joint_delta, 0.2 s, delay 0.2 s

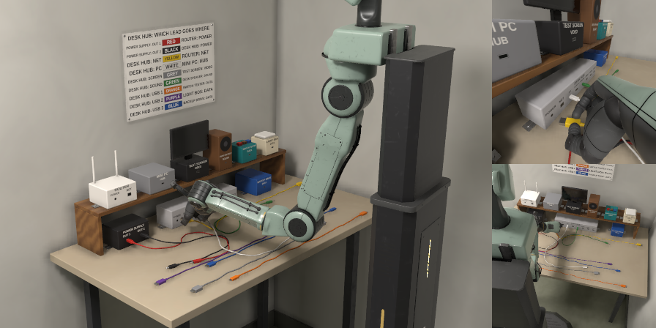R joints -11 11 90 -44 -73 107, 689 -33 826, 57 1 -82, 12 -99 7, 2, tips 20 41 129, 24 69 132, 8 54 76, -14 51 67. Torso joints 644. Base. Camera -765 1601 1760, 56 -76 -32, -80 -59 0

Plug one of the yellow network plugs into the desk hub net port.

R502543440451396618498t506522488i505479487m500499501r500500500 B500500500
